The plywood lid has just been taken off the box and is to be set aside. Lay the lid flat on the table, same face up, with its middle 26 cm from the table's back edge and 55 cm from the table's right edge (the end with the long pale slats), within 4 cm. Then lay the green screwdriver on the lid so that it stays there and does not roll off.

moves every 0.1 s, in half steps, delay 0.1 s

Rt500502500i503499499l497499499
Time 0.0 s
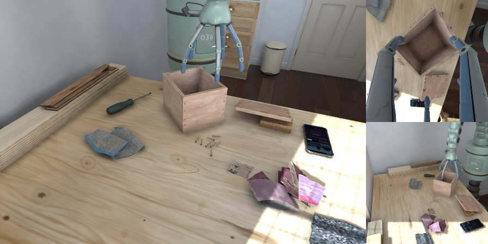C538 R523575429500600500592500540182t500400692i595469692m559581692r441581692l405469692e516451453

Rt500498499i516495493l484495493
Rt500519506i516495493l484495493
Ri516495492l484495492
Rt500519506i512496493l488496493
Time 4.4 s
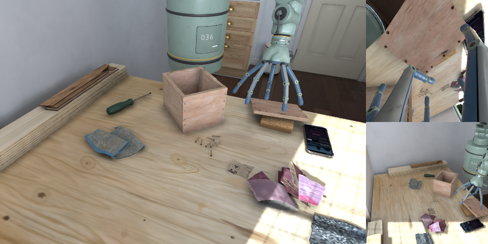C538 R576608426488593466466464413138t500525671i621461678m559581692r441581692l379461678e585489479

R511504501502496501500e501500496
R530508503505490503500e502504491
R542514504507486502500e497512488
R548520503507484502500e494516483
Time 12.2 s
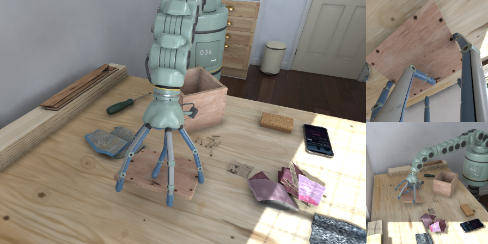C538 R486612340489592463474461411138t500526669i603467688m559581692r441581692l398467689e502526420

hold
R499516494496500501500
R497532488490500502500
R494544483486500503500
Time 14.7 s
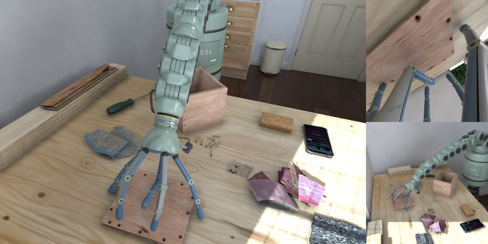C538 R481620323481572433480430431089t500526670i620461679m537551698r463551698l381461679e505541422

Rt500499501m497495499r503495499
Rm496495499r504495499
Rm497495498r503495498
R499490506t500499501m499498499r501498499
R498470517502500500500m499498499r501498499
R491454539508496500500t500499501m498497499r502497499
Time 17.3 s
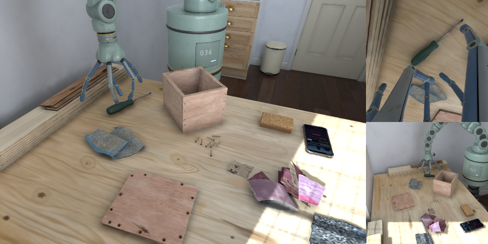C538 R440608433502600496567495426059t500524673i620461679m525534692r476534691l381461679e456485459

R494518518
R499506506502498501500
hold
hold
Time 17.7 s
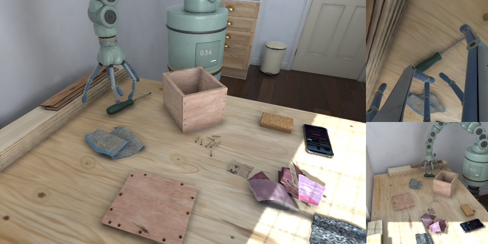C538 R438611438500600499572499431059t500524673i620461679m525534692r476534691l381461679e455488460

Rt500493505i507498495l493498495
Rt500492506
Rt500491506i507498495l493498495
Rt500491506i506498495l494498495
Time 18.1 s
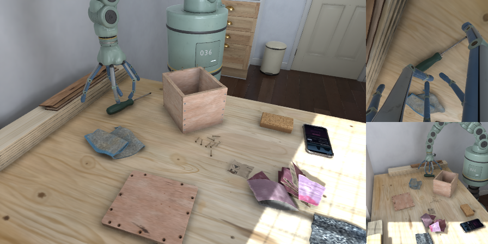C538 R438611438500600499572499431055t500518677i625459675m525534692r476534691l376460675e455488459

Rt500492505i506498495l494498495
Rt500493504i505498496l495498496
Rt500494502
Rt500495502i502499499
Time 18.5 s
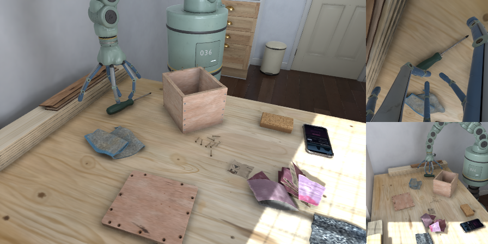C538 R438611438500600499572499431048t500507684i632457669m525534692r476534691l369457670e455488459

Rt500495501i502499498l498499499
Rt500495501i502499498
Rt500495501l498499498
Rt500494502
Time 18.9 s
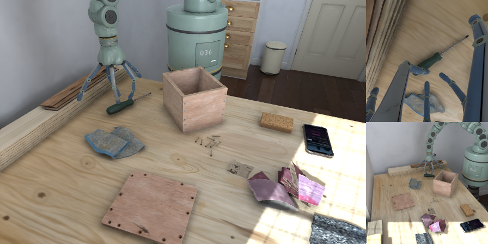C538 R438611438500600499572499431044t500500686i635456667m525534692r476534691l366456668e455488459

Rt500494502
R500504500t500494502
R498514499t500494501
R498522499t500495501
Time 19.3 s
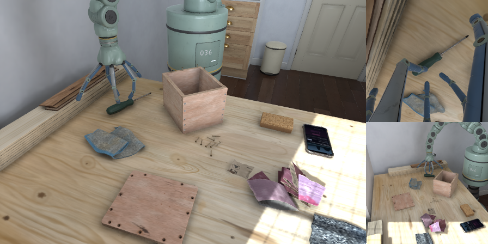C538 R438612438500600499572499431048t500493688i635456667m525534692r476534691l365456667e455488459

R498526499502500500500t500495501
R498528499t500494501
R497534497t500494501
R500536498t500494501
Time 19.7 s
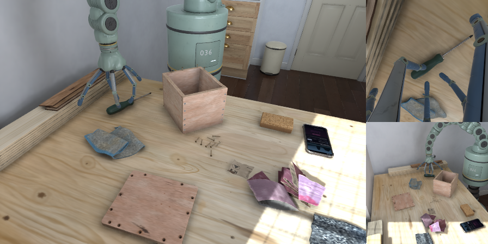C538 R438617438501600501572500431053t500486689i635456667m525534692r476534691l365456667e454493458

R500534500t500494501
R500524500t500494501
R500510500499500502500t500494500
Rt500495500
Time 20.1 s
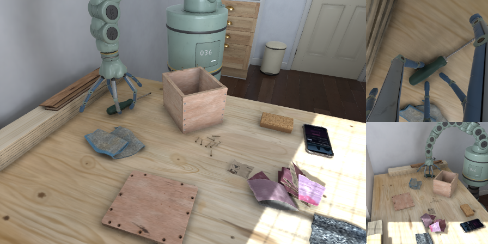C538 R438624438501600501572500431059t500477691i635456667m525534692r476534691l365456667e453498456

Rt500494500
Rt500493501
Rt500502501m497496500r502497500
Rt500504501m498498501r502497501
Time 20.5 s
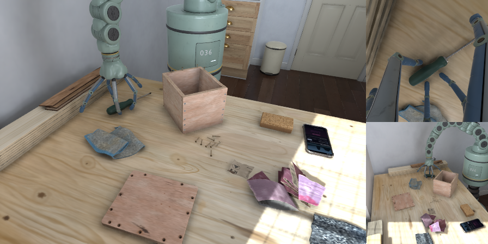C538 R438624438500600500572500431064t500469691i635456667m525534692r476534691l365456667e453498456

Rm496494499r504494499
Rt500505500m496494498r504494498
Rt500505500m496494499r504494499
Rt500505499m496494498r504495499
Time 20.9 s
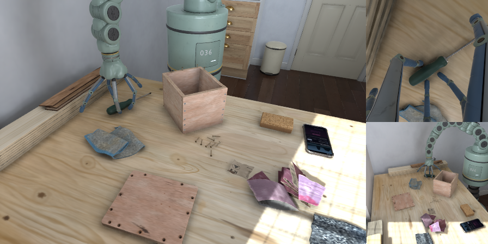C538 R438624438500600500572500431051t500474692i635456667m521528691r480528691l365456667e453498456

Rt500506499m496495499r503496499
Rt500506499m496495499r504495499
Rt500505500m497496499
Rm497496499
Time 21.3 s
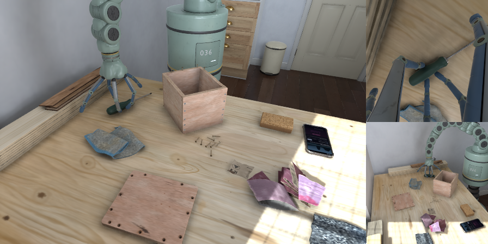C538 R438624438500600500572500431038t500481691i635456667m516522690r483523690l365456667e453498456

Rt500504500m497495499
Rt500505499
Rt500506499m498497499
hold
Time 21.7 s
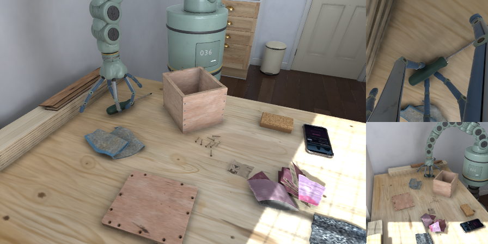C538 R438624438500600500572500431035t500481693i635456667m515520690r484522690l365456667e453498456

R500490500
R500470500
R500454500
R500450498
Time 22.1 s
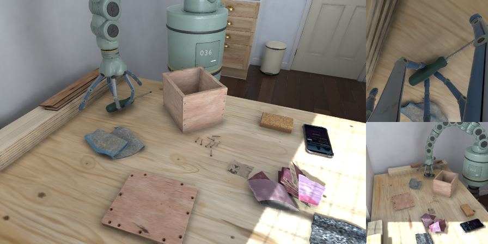C538 R438620438500600500572500431035t500481693i635456667m515520690r484522690l365456667e454496457

R500464498
hold
hold
R500500502
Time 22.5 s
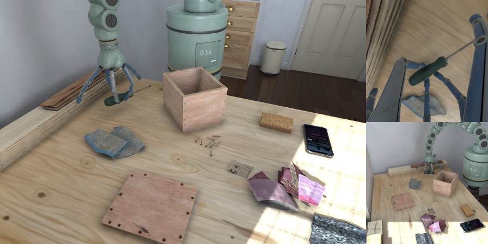C538 R437614438500600500572500431035t500481693i635456667m515520690r484522690l365456667e455490458

hold
hold
hold
R499496478500504498500
R499490453497510497500
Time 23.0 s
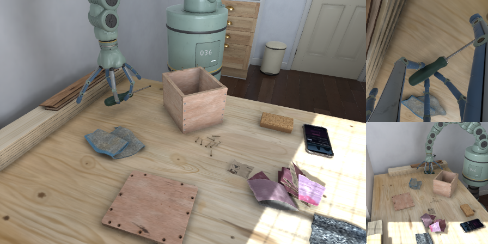C538 R438614438500600500572500431035t500481693i635456667m515520690r484522690l365456667e455490458

R500486426495518495500
R504484408492524494500
R509484395490528494500
R514486389488530495500
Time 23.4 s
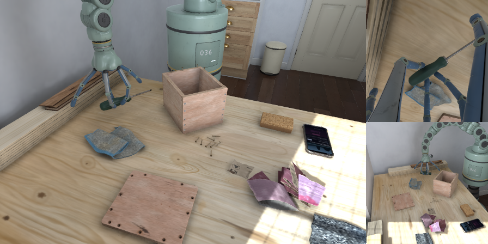C538 R438611424503600497564496423035t500481693i635456667m515520690r484522690l365456667e455492453

R522486389486532495500
R531492393486534495500
R540492393485534498500
R549496397484536496500
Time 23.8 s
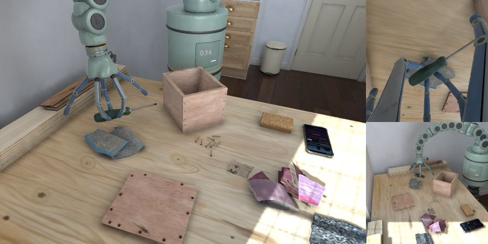C538 R442608401506599489544488411035t500481693i635456667m515520690r484522690l365456667e460497443

R558502403484536496500
R563502406483536498500
R568502407481536498500
R568504409481536498500
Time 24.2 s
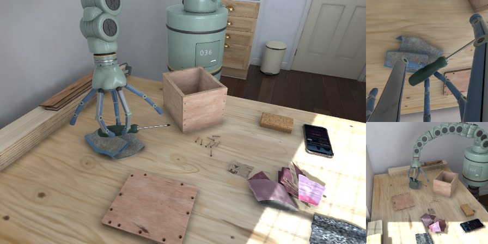C538 R454608379504598479520478405035t500481693i635456667m515520690r484522690l365456667e470502435

R569508411484536500500
R568508407482534500500
R563512404482534500500
R557518406482532502500
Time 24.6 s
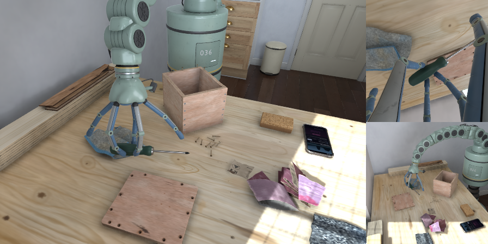C538 R467609359498594467496467406035t500481693i635456667m515520690r484522690l365456667e483508428

R550536420484526502500
R539544433484520504500
R521546460488514503500e525574492
R510540483e510550498
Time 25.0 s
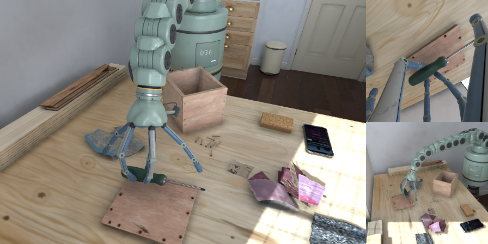C538 R477615342491591460478458412035t500481693i635456667m515520690r484522690l365456667e496525421

R497524497e502520501
R501506496e502498501
hold
hold
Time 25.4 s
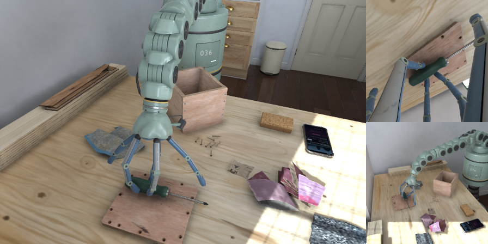C538 R479620339489590457476456414035t500482693i635456667m515521690r484522690l365456667e498532421

R500502500
R498502500
Rt500497499m502502499r498503499
Rr498502499
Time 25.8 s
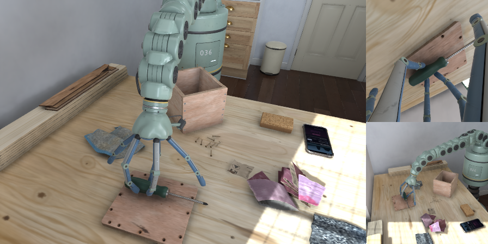C538 R478620339489590457476456414035t500482693i635456667m515521690r484522690l365456667e498532421

Rr498502499
Rt500496499m503504500r497504500
Rt500495500m503504500r497505500
Rt500493501m503505501r496505501
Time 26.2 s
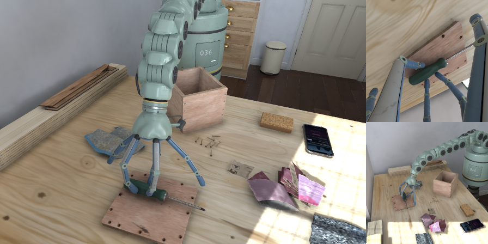C538 R478620339489590457476456414041t500480691i635456667m517523689r481526689l365456667e498532421

Rt500490503m503505501r496505501
Rm503505500r497505500
Rt500490502m503504500r498503500
Rt500490502m503504500
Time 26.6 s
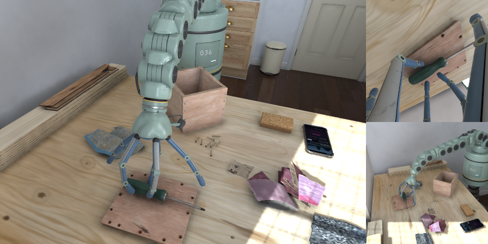C538 R478619339489590457476455414055t500476691i635456667m522530690r477532690l365456667e498531421

hold
Rt500492502
Rt500493502
R501502504t500494502
R502486510t500495502
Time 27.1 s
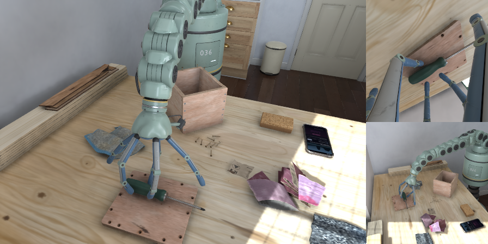C538 R478619339489590457476455414060t500475691i635456667m524533689r476534690l365456667e498531421

R505464519t500496502
R509434527
R510414533t500503499m500500501r500500501
R510406533t500504498
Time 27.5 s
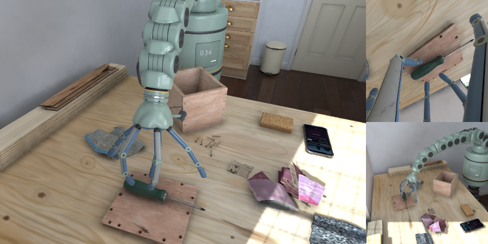C538 R479612343488589456476455414063t500470693i635456667m524533689r476534690l365456667e498517422

R509410529t500504499
R508428523m500500501
R504448516t500501500
R502476510
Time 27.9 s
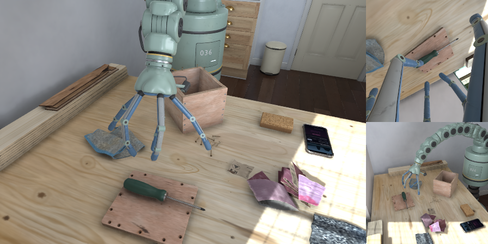C538 R481594349488589456476454414060t500474692i635456667m524534691r476534691l365456667e499496427

R500490502
hold
hold
hold
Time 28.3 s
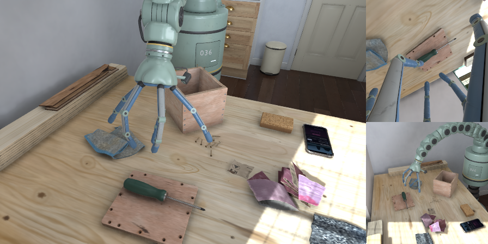C538 R481591350489590457476456414060t500475692i635456667m524534691r476534691l365456667e499494428

hold
hold
hold
hold
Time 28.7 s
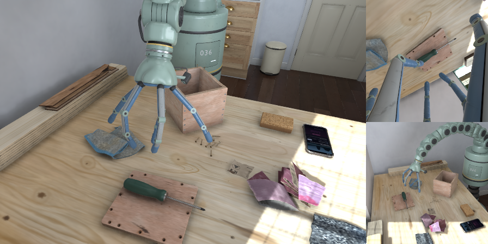C538 R481591350489590457476456414060t500475692i635456667m524534691r476534691l365456667e499494428

hold
hold
hold
hold
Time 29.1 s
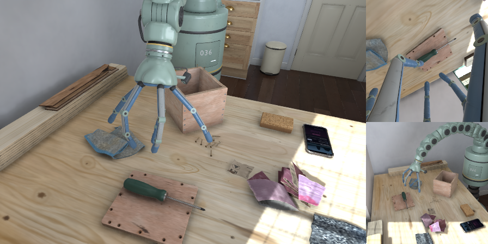C538 R481591350489590457476456414060t500475692i635456667m524534691r476534691l365456667e499494428

done
